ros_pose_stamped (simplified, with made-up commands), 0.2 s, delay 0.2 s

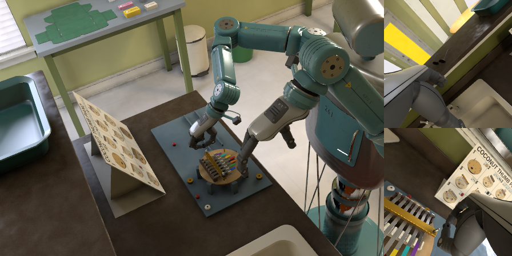R 518 -219 118, 1 0 -100, 99 -17 1, 1, tips 18 34 106, 19 57 108, 7 43 64. L 564 240 525, 0 0 -100, -100 0 0, 96, tips 15 12 123, 21 -106 124, 4 -106 125. Base. Camera 876 701 1137, -25 -69 -68, -89 44 -13
right_pose: {position: {x: 0.5178, y: -0.2188, z: 0.1178}, orientation: {x: 0.765, y: 0.644, z: 0.002, w: 0.004}}
right_gripper: {position: 0.0015}
right_thumb: {thumb_x: 0.0178, thumb_y: 0.0339, thumb_z: 0.1060}
right_index: {index_x: 0.0189, index_y: 0.0575, index_z: 0.1077}
right_middle: {middle_x: 0.0068, middle_y: 0.0433, middle_z: 0.0644}
left_pose: {position: {x: 0.5636, y: 0.2405, z: 0.5245}, orientation: {x: 0.707, y: -0.707, z: 0.000, w: 0.001}}
left_gripper: {position: 0.0960}
left_thumb: {thumb_x: 0.0152, thumb_y: 0.0120, thumb_z: 0.1231}
left_index: {index_x: 0.0212, index_y: -0.1056, index_z: 0.1242}
left_middle: {middle_x: 0.0041, middle_y: -0.1062, middle_z: 0.1253}
base: {forward: 0.0000, left: 0.0000, turn_left: 0.000}

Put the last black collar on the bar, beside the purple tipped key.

right_pose: {position: {x: 0.5140, y: -0.2114, z: 0.1163}, orientation: {x: 0.765, y: 0.644, z: 0.001, w: 0.003}}
right_gripper: {position: 0.0000}
right_thumb: {thumb_x: 0.0182, thumb_y: 0.0377, thumb_z: 0.1035}
right_index: {index_x: 0.0197, index_y: 0.0522, index_z: 0.1050}
right_middle: {middle_x: 0.0068, middle_y: 0.0443, middle_z: 0.0628}
left_pose: {position: {x: 0.5640, y: 0.2398, z: 0.5245}, orientation: {x: 0.707, y: -0.707, z: 0.000, w: 0.001}}
base: {forward: -0.0001, left: -0.0002, turn_left: 0.000}
